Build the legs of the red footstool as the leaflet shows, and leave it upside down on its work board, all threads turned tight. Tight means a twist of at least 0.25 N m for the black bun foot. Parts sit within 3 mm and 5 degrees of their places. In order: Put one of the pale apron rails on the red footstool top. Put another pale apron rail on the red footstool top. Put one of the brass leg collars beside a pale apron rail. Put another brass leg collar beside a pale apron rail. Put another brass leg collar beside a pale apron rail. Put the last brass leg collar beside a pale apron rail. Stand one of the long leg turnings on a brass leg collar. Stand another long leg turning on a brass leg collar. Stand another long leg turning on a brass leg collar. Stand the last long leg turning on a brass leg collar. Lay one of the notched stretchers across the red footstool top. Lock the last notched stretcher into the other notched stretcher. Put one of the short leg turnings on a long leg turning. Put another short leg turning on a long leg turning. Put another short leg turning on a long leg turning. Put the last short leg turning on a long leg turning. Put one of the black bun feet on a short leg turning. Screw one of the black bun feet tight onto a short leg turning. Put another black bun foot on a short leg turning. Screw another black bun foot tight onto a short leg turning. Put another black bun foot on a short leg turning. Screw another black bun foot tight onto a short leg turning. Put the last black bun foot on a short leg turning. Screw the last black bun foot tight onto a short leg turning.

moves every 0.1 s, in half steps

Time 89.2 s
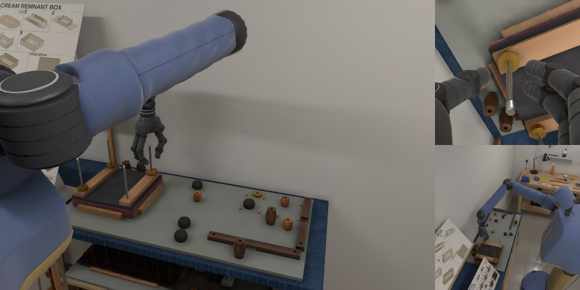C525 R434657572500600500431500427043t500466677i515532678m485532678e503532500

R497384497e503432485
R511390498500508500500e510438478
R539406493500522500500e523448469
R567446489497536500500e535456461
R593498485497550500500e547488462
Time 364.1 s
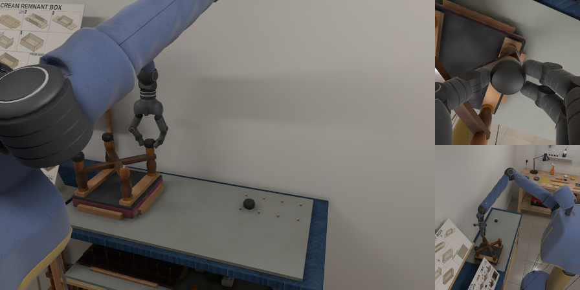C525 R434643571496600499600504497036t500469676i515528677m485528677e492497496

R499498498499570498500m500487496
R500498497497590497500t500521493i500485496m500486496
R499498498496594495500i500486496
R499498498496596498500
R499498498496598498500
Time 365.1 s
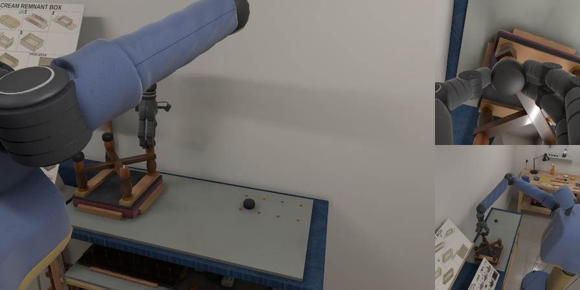C525 R434643572496600499486498401036t500470676i515528678m485528678e504517496

R500496497496592498500
R499498496495590497500
R499498496495580497500e504528505
R499496496496572498500e500510503
R498496494496570498500e501508502
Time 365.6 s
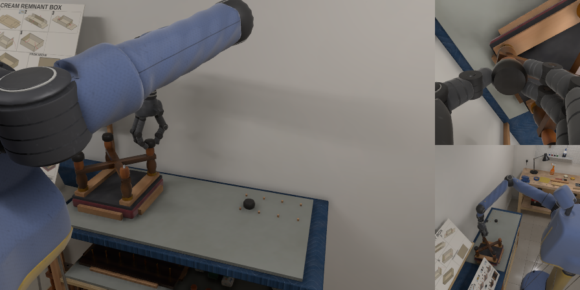C525 R435643572497600499419497441036t500471676i515529678m485529678e507523496

R498498494496570498500t500519494i500483495m500484495e497502503
R498498494496572501500e491486502
R498496494496572501500
R496496495497570500500
R496496495497570500500e500510503
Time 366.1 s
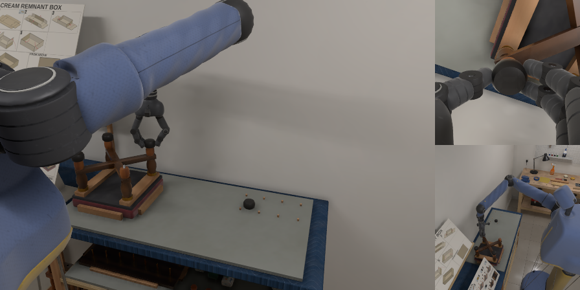C525 R435643571496600499400496505036t500471676i515529678m485529678e507524496

R496496495496570498500e494492502
R496496495496570498500e497502503
R495496497497570500500
R496496495497572500500e503510500
R497496497497572500500e496492501
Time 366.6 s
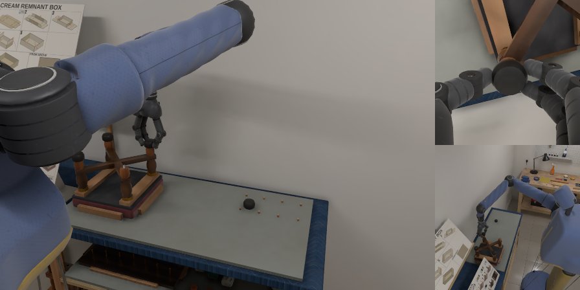C525 R435643571496600498425498566036t500471676i515529678m485529678e507524496

R496496498499562498500
R496496498499544498500
R499498498500484500500
hold
hold
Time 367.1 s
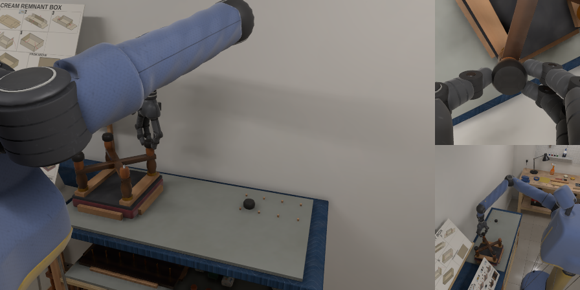C525 R435643571496600499436499577036t500471676i515529678m485529678e507523496

hold
hold
Rt500511497i500489497m500490497
Rt500502500i500498500m500498500
R497500497t500499500i500501500m500501500
Rt500498500i500502500m500502500
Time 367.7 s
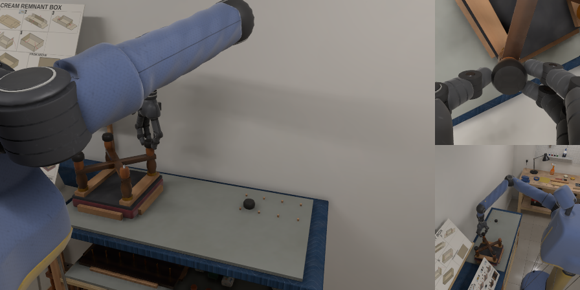C525 R435643571496600499437499578038t500469676i515530679m485530678e507523496

Rt500497500i500503500m500503500
Rt500494500i500506500m500505500
Ri500506499m500506500
Rt500496500i500503499m500504500
R496496498m500501500
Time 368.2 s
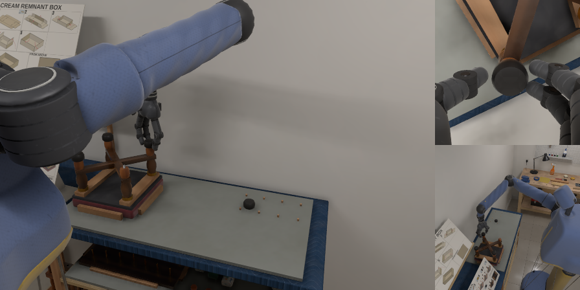C525 R435644571496600498436499577052t500463676i515537678m485537678e507524496

hold
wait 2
R496478498
R497458497
R510434494500492500500e505458485
R526426491500480500500e510442475
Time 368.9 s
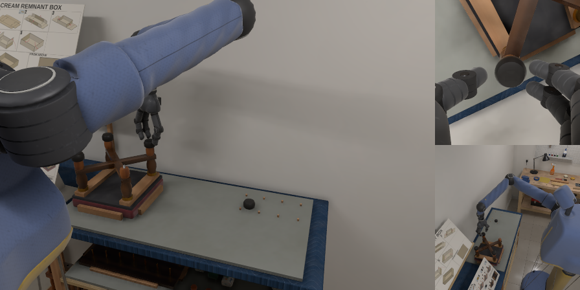C525 R435638570496600498436499577052t500462676i515537678m485536678e508518494

R552456481500460500500e524450466
R577502470500444500500e538474462
R590530469501436502500e547494459
R590540469501436502500
R587544469502436499500
